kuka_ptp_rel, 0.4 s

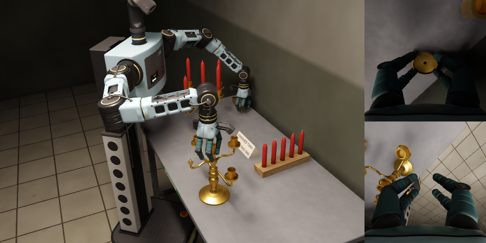R joints 93 72 -84 94 92 -98 120, 473 -397 1090, 0 0 -100, -13 -99 0, 28, tips 19 -22 131, 19 22 131, -19 22 131, -19 -23 131. L joints 70 68 -117 67 103 -46 -111, 406 528 778, 0 0 -100, 28 96 0, 32, tips 19 23 130, 19 -25 131, -19 -24 130, -19 24 131. Torso joints 771. Base. Camera 789 -1411 1828, -32 81 -50, 94 33 -7

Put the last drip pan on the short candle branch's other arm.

R: GRIP(28.2)
L: PTP_REL {A1 10.15, A2 8.58, A3 3.37, A4 14.07, A5 -9.35, A6 -11.78, A7 7.16}
L: GRIP(16.5)
L: SET_ring({ring_x 0.0, ring_y -1.2, ring_z -1.1})
